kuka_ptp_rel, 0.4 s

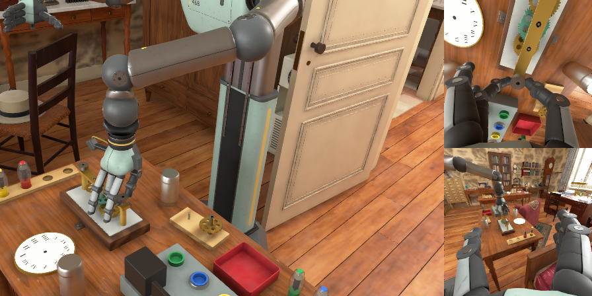R joints 5 59 12 91 -65 46 121, 536 -347 357, 41 91 -7, 91 -40 8, 126, tips 0 -75 145, 23 74 147, 0 74 147, -23 74 147. L joints 88 32 -105 67 -74 5 141, 629 268 124, 0 0 -100, -97 -25 0, 21, tips 0 20 144, 23 -79 145, 0 -18 146, -23 -77 145. Torso joints 816. Base. Camera 1090 978 791, -64 -57 -52, -71 70 10

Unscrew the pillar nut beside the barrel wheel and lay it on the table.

R: PTP_REL {A1 0.07, A2 0.00, A3 0.00, A4 0.04, A5 -0.01, A6 -0.05, A7 0.09}
L: PTP_REL {A1 3.35, A2 0.09, A3 -3.76, A4 1.81, A5 1.04, A6 3.12, A7 1.96}
L: GRIP(6.4)
